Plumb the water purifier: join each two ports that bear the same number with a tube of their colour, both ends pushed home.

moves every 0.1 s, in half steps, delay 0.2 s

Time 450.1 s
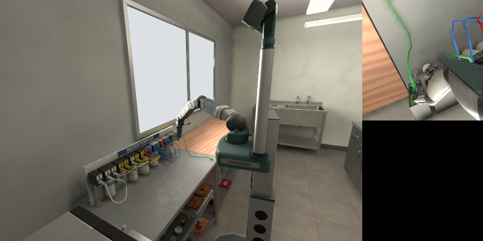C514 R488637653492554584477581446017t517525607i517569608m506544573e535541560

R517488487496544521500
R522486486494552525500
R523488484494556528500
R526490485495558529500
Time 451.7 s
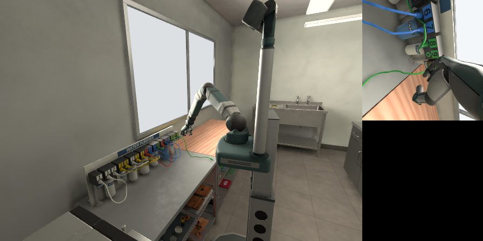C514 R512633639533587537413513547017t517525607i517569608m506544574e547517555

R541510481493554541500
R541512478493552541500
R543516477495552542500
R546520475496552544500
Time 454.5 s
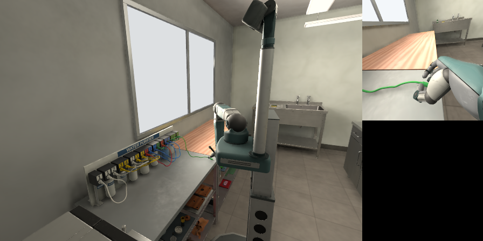C514 R561677614444565551567500574009t517530606i518564607m506544574e572558574

R506542508500502500500t500498501i499502501m500500501
R504532502
R503522500
Ri500501501
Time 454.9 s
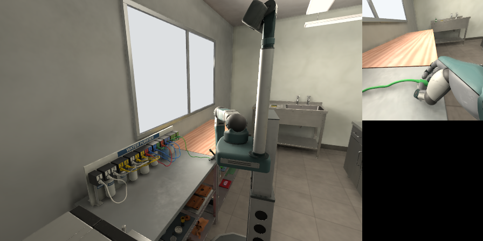C514 R562685616444565552568500574008t518531606i518563607m506543573e573566574

hold
R499508498
Rm499500504
Rt500499500
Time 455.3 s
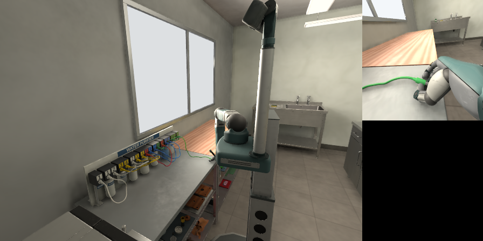C514 R563686616445566551568500574010t517530606i518565608m507544572e573567574

hold
Rm500500503
hold
hold
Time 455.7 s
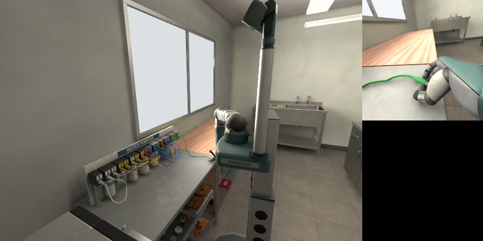C514 R562687616445566551568500573010t518529606i518564608m506544575e573567574

hold
R497500500t500503500i500497500m500500499
R496496501t500505500i500495500
Rt500501500m500500498
R498496501t500499500i501495500
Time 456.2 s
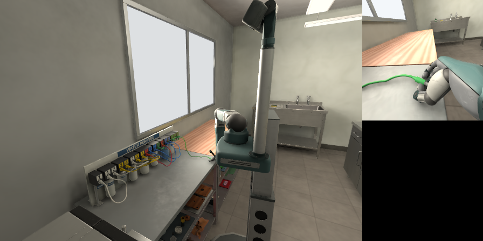C514 R562687616445566551568500573009t518529606i518563608m506544576e573567574

Ri501495500
R499496498i501495500
R491488492500498500500i500495500
R483478481500496500500i500499500
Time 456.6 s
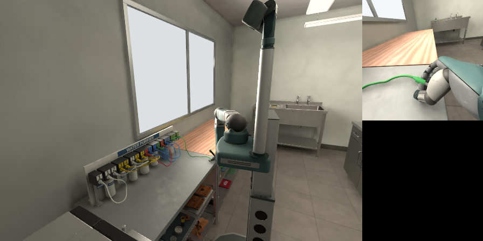C514 R562686616444565551568500574006t518529607i519557608m506543574e573566574

R469476466499492498500t501509496i501493495m500500499
R455478454499488498500t502517492i503486490m500500497
R436480443499482498500t502522488i504482486
R424484435499480498500m500500497
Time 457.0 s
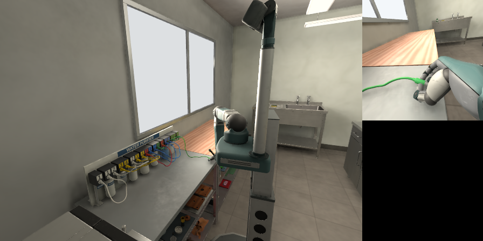C514 R558682611443566549565500576003t518531606i519555608m506543574e569562574

R417490432500476500500t502521488i505479485m500500497
R414496435500474500500m500500497
R411502434499474498500i505478484m500500497
R411506437499472498500
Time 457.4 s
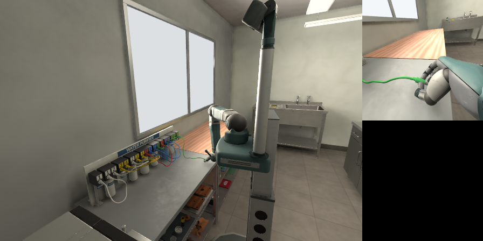C514 R543679598437567540553500585001t518534606i518556609m506544570e556561572

R409512439499472498500i505478483m500500497
R412516442500472500500
R424520450500476500500m500500497
R439520461500480500500
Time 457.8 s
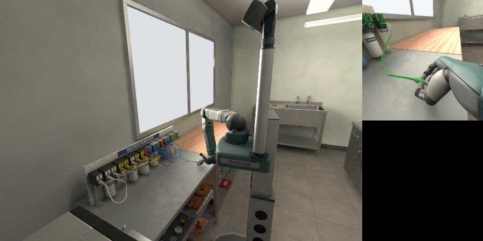C514 R525681585432568526536500593001t518534607i519556609m506544566e541564567

R455520471499486498500
R470518480498490501500m500501498
R484510489
R494504495500498500500
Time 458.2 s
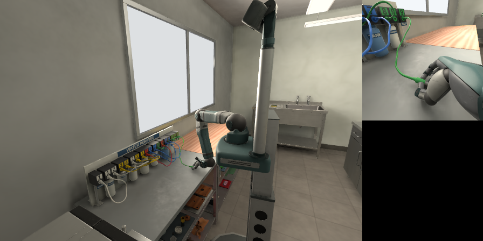C514 R514685578429568518524500597001t518534607i519556609m506544564e533568562

hold
hold
hold
hold
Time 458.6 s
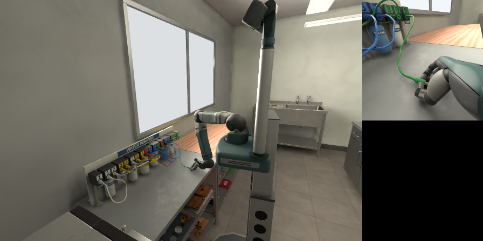C514 R513686577429568517522500597002t518534607i519556609m506545563e533568562

hold
R503502500
hold
R500500500
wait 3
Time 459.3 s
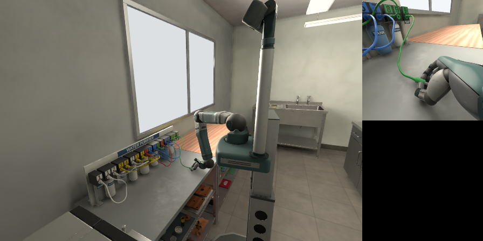C514 R513686577429568517523500597002t518534607i519556609m506545563e533568562

hold
Rt501513493i503484489
Rt500503499i501496498
Rt500498500i500501500
Rt500496500i499503500
Rt500494500i499508499m500500501
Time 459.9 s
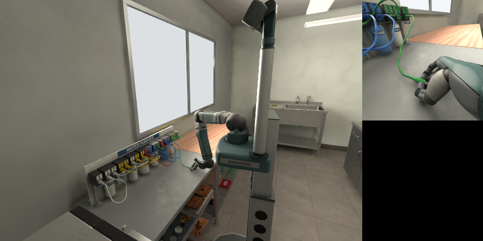C514 R513686577429568517523500597002t518533607i519557609m506545563e533568562

Rt498487499i498517498m500499506
Rt498487498i498517497m500499508
Rt498492499i498510498m500499508
Rt499500500i499500500m500500507
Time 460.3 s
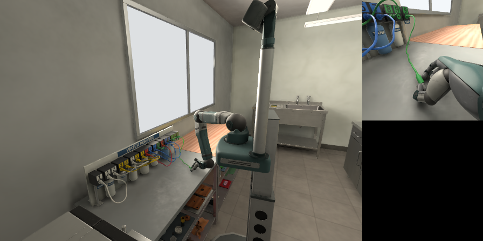C514 R513686577429568517522500597014t518526607i518565609m506544564e533568562

Rt500503500i501495500m500500504
Rt500500501i500500501
Rt500503499i500497499
Rt501511497i502490496m500500498
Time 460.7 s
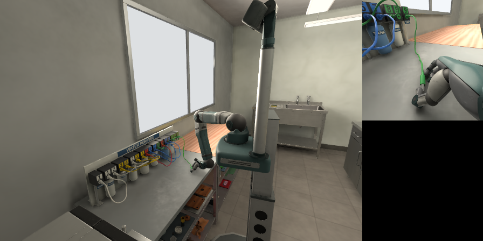C514 R513686577429568517522500597023t516520606i517573607m506543574e533568562

Rt500502500i500499500m500500501
Rt501505499i501495499m500500499
Rt500504499i500496499m500500497
Rt500502500i500497500
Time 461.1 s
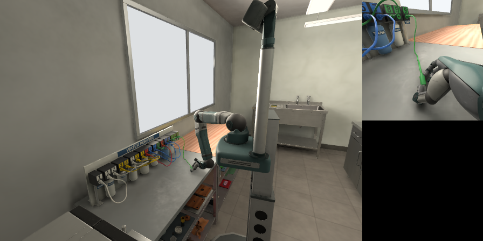C514 R513686577429568517522500597014t517526605i518567605m506543573e533568562

Ri500499501m500500497
Rt500499501m500500497
Rt501500500i500498500m500500497
Rt500501500m500501498
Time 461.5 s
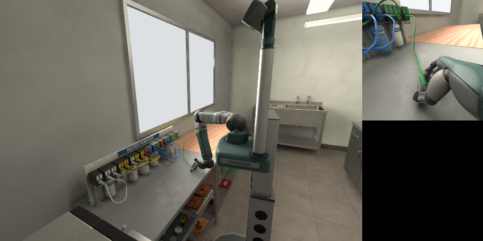C514 R513686577429568517522500597013t517527606i517567607m506543570e533568562

R504500499i500498500
R506500498500502500500
R506500498i500499500m500500501
R504500499t500499500m500499502
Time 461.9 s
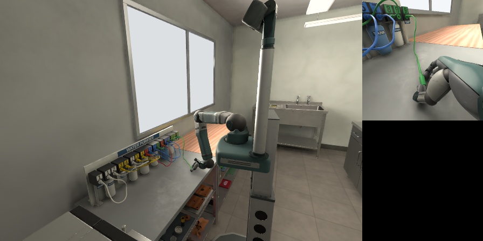C514 R513686577429568517523500597013t517527606i517566607m506544567e533568562

Rm500499503
R502500499
Rm500500502
hold
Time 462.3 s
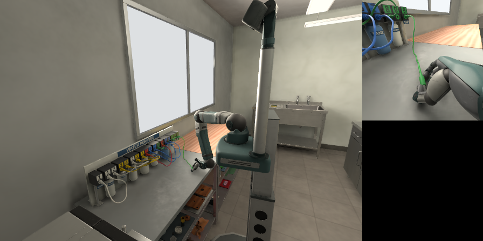C514 R514686577429568517523500597014t517526606i517566607m506543570e533569562

Rm500500502
hold
Rm500500501
Ri500499500m500500499
Rt500498500i500502500
Rt500496501i500504500
Rt499495501i499505500
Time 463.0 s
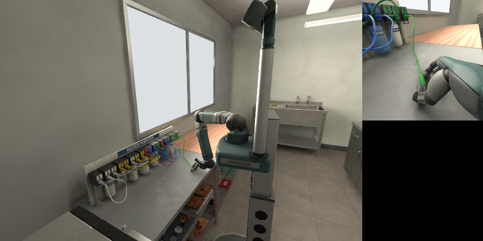C514 R514686577429568517523500597014t517525606i517567607m506543571e533569562

Rt499497500
hold
Rt500500499
R500498500
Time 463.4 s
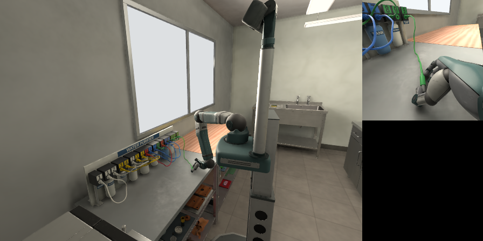C514 R514686577429568517523500597021t517521607i517571607m506543571e533569562

R500496500
R500494500
R500486500
R500476500
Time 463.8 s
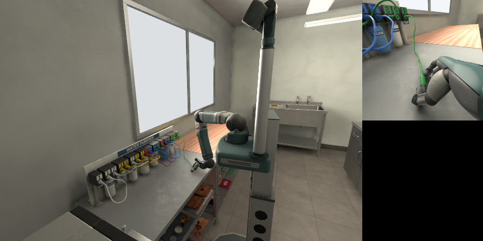C514 R514686577429568517523500597021t517521606i517571607m506543571e533568562

R498460501
R499454498500498497500i500501500m500500501
R498464497507490489500m500500502
R494476495513482480500
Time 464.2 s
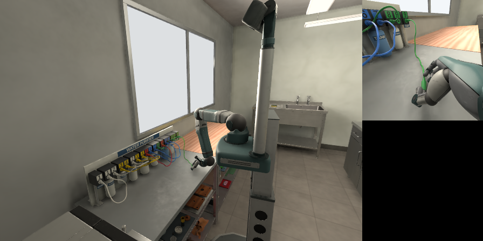C514 R514678577429569517523499597021t517521606i517572607m506543571e533561562

R490478490518474471500m500500502
R487472487521468466500
R486468485525464460500
R486466485528460458500
